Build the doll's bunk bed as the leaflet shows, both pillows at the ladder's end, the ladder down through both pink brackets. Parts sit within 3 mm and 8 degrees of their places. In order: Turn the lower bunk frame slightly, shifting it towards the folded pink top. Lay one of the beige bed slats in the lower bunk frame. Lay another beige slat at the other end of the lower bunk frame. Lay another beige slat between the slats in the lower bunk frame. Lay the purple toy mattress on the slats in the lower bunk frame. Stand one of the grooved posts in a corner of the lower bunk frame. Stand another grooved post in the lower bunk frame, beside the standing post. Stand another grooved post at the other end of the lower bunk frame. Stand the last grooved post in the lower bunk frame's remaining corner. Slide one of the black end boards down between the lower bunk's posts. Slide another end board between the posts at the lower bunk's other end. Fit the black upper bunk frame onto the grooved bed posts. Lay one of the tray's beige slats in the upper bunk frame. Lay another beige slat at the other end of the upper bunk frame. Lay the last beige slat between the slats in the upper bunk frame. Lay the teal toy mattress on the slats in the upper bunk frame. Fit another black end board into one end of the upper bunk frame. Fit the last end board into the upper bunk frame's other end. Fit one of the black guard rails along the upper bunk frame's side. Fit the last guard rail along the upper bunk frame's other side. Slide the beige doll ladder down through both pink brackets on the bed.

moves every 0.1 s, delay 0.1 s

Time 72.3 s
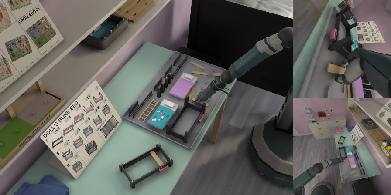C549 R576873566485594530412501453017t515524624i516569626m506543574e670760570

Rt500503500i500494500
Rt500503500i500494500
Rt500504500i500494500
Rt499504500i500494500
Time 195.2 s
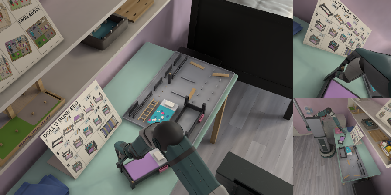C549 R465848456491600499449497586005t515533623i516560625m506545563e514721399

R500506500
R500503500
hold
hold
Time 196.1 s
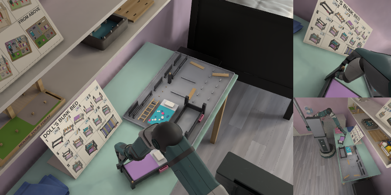C549 R465850456491600499449497586008t515530624i516562625m506545563e514722399

Rt500493501i500508500m500498506
Rt500496501i500505500m500499504
Rm500499507
R500494500m500500505
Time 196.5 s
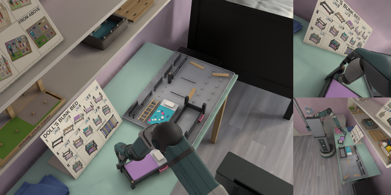C549 R465850456491600499449497586017t515524625i516569625m506544568e514722399

R500482499m500500505
R501469499
R501460500m500500502
R500467500
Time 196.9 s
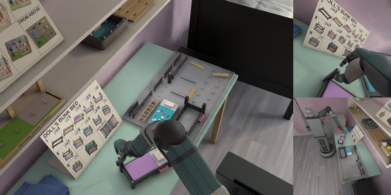C549 R466838456491600499449496586017t515524625i516569625m506544573e517713395

R500484500
Ri499500500m500500501
hold
hold
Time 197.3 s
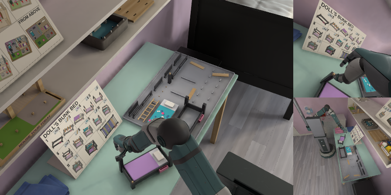C549 R466834456491600499449496586017t515524625i515570625m506543574e518710394

B499500500
B496500500
R500500500 B492500500
B487500500
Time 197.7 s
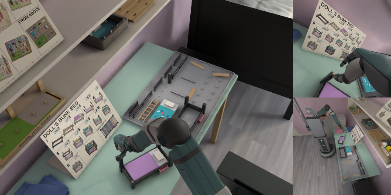C549 R466834457491600499449496586017t515524625i515570625m506543574e519710395

B482500500
B477500501
B473500501
B469500501
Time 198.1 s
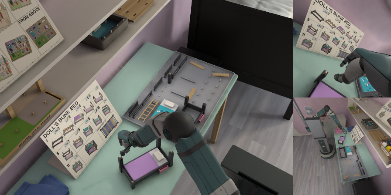C549 R472834465491600499449496586017t515524625i515570625m506543574e525710403

B465500502
B461500502
B457500502
B453500502
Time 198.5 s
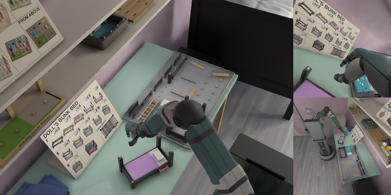C549 R481834478491600499448496586017t515524625i515570625m506543574e534710416

B449500502
B446500502
B443500502
B440500502
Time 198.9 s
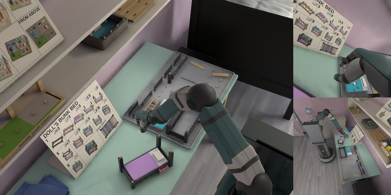C549 R494834496491600499448497585017t515524625i515570625m506543574e547710435

B437500502
B435500502
B433500503
B431500503
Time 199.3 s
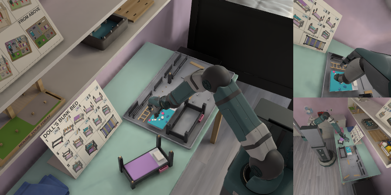C549 R509834519491600499447497585017t515524625i515570625m506543574e563710458

B429500503
B427500502
B426500503
B426500503
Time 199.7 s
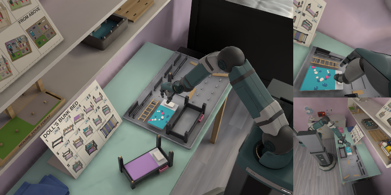C549 R526834544491600498447497585017t515524625i515570625m506543574e580710483

B425500503
B424500503
B424500503
B425500503
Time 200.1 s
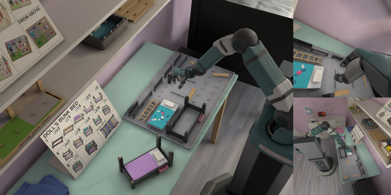C549 R544834571491600498446497584017t515524625i515570625m506543574e598710510

B425500503
B426500503
B427500502
B428500502
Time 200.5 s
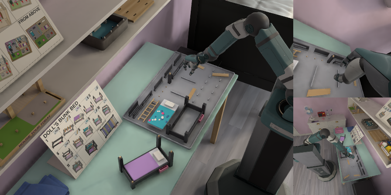C549 R561834597491600498446497584017t515524625i515570625m506543574e616710537

B430500503
B432499503
B434499502
B437500500
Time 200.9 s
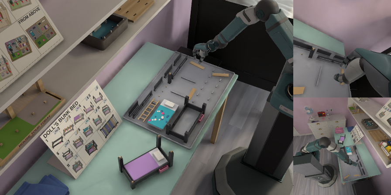C549 R576834620491600498445497583017t515524625i515570625m506543574e632710561

B440500500
B442500502
B445500502
B448500502
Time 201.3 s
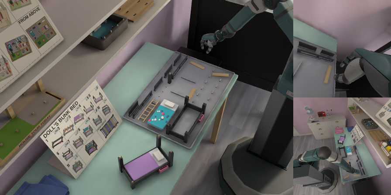C549 R590834642491600498445497583017t515524625i515570625m506543574e645710582

B452500502
B456500502
B459500501
B463500501
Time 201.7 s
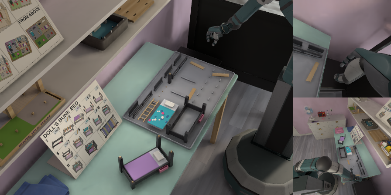C549 R600834658491600498444497583017t515524625i515570625m506543574e656710599

B468500501
B472500501
B476500501
B481500501
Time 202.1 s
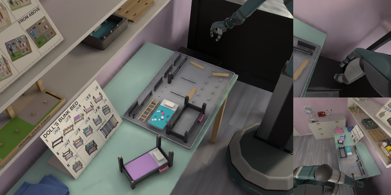C549 R606834668491600498444497583017t515524625i515570625m506543574e662710609

B485500501
B490500500
B495500500
hold
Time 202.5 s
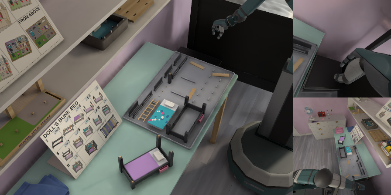C549 R608834672491600498444497583017t515524625i515570625m506543574e665710613

hold
hold
hold
R483502485499496500500t500499500i500501500
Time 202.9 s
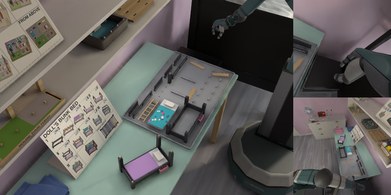C549 R608834672491600498444497583017t515524625i515570625m506543574e665710613

R465504470499493501500
R457505464499492501500
R457504464499492501500
R458504464499492501500
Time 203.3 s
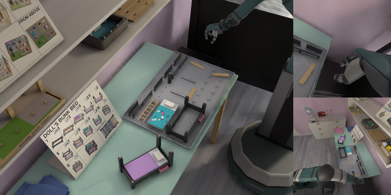C549 R592836658491599495435497576018t515524625i515571625m506543574e657713607

R458505463499492501500
R457505463499492501500
R457504463498492500500
R457504463498492500500
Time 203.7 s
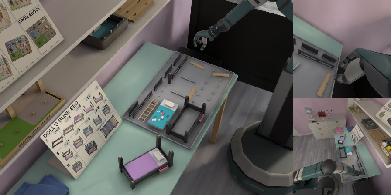C549 R574838643491599492426499567018t515524625i515571625m506543574e648718601

R458504463499493501500
R458504463499493501500
R458505462499493501500
R457505463499494501500
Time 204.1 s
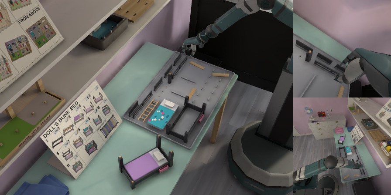C549 R555840628491599489419499559018t515524625i515571625m506543574e640725593

R457504463498494501500
R458504463499494501500
R461506466499494501500
R472515475
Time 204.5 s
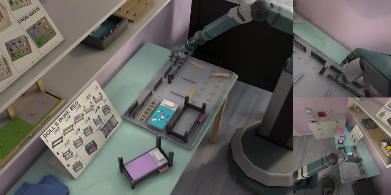C549 R537843613492599487414500551018t515524625i515571625m506543574e633735586

R484522485499498501500
R493517493
hold
hold
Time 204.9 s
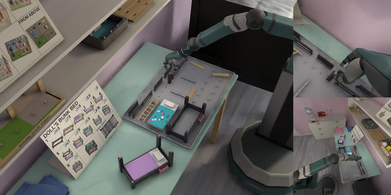C549 R533849609492599486413500549018t515524625i515571625m506543574e630743585

hold
R500510500
R500519499499501500500
R500520499
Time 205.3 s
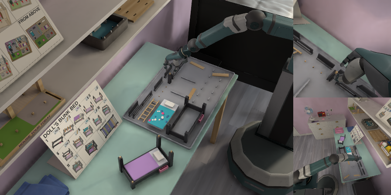C549 R533853609492599485413500550018t515524625i515571625m506543574e630746585

R500517500
R501516500
R501514500
R500508500
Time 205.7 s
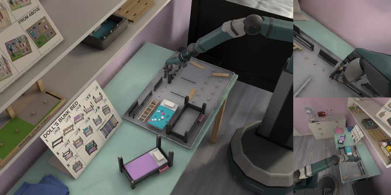C549 R533860608492599485414501550018t515524625i515571625m506543574e629753585

hold
hold
Rt500506500i500495500
hold
Rt500506500i500495500
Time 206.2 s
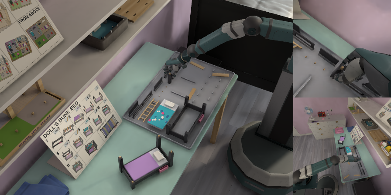C549 R533861609492599485414500550013t515527625i515568625m506543574e629753585

R500500500t500505500i500495500
Rt500504500i500495500
Rt500505500i500495500
Rt500505500i501495500
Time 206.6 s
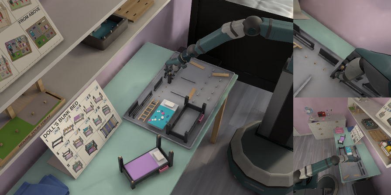C549 R533861609492599485414500550006t515532625i515563626m506543574e629753585

Rt500503499i500496499
Rt501509497i502491497m500500498
Rt501514495i502486495m500500497
R500499500t501516494i502485494m500500497
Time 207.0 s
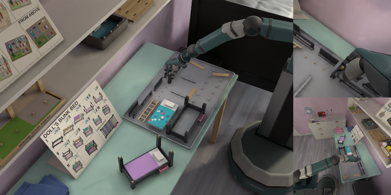C549 R533861609492599485414500550004t515533624i516561625m506544573e629753585

R500493500t501516495i502485495m500500497
R500486500m500500497
R500477500m500500497
R500470500m500500497
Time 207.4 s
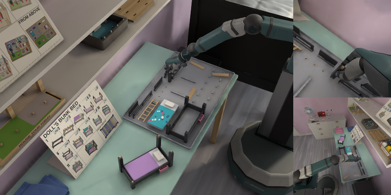C549 R533855609491599485414500550003t515534624i515561625m506544569e629748585

R500463500
R500458500m500500497
R500456500
R501456500m500500497
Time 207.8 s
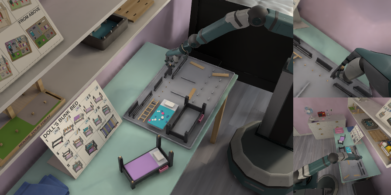C549 R533838609491598485414500550003t515534624i515561625m506544566e632734584

R501456500
R500459500
R499474499m500501498
hold
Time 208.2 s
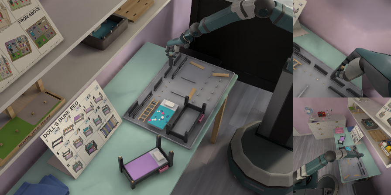C549 R533822609491599485414500550003t515534624i515561625m507544564e636724583

hold
R500500500
hold
B502500500
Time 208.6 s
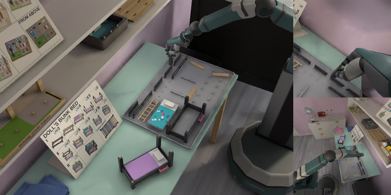C549 R533822609492599485414500550004t515534624i515561625m507545563e636724583

B506500500
B511500500
B516500499
B521500499
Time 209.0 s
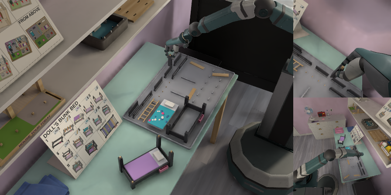C549 R531822605492599485414500550004t515534624i515561625m507545563e634724579

B525500498
B529500498
B534500498
B538500498
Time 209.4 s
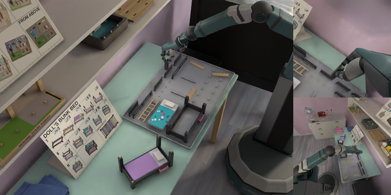C549 R524822595491598485414500551004t515534624i515561625m507545563e627724569

B542500498
B546500497
B550500497
B553500497
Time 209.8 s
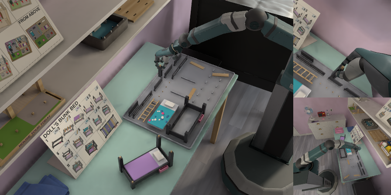C549 R514822580491598485414500551004t515534624i515561625m507545563e616724553

B556500497
B559500496
B562500496
B565500496
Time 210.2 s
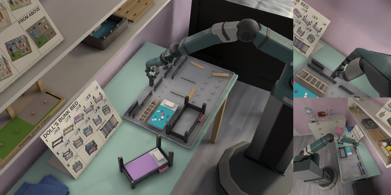C549 R500822560491599485415500552004t515534624i515561625m507545563e603724532

Rt503515495 B567500496
B569500496
B571500496
B573500496
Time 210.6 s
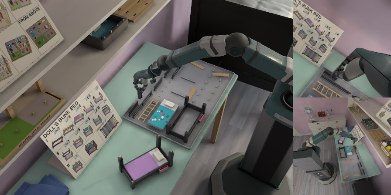C549 R484822537491599485415500553004t516534624i515561625m507545563e586724508

B574500496
B574500496
B575499496
B575499496
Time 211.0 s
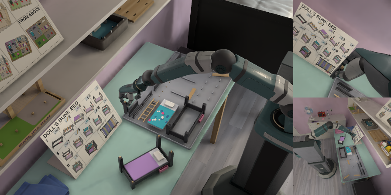C549 R467822513491599485416500554004t516534624i515561625m507545563e568724483

B575500497
B575500498
B575500496
B575499495
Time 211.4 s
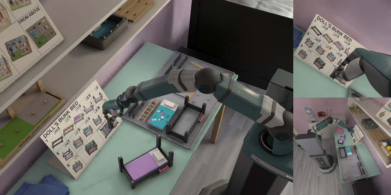C549 R448822488491599486416500555004t516534624i515561625m507545563e550724456

B573499496
Rt501515495 B571500497
B570500498
B568500496
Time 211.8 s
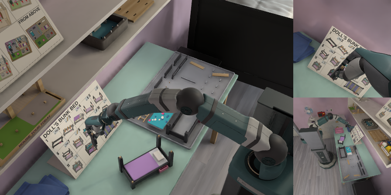C549 R431822465491599486417500556004t516534624i515561625m507545563e532724432

B565500496
B563500497
B561500497
B558500497
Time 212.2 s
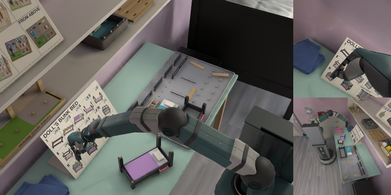C549 R415822444490599486418500557004t516534624i515561625m507545563e516724410

B554500496
B551500497
B547500497
B544500497
